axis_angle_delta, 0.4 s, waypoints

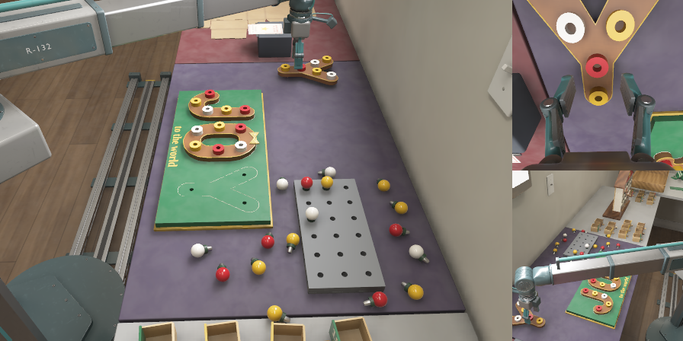R 895 -209 820, 0 0 -100, -73 -68 0, 56. Base. Camera -62 -899 1457, 54 49 -69, 67 -74 0

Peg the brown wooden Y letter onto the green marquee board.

position: 0.0 0.0 -2.8
base: 0.0 0.0 0.0
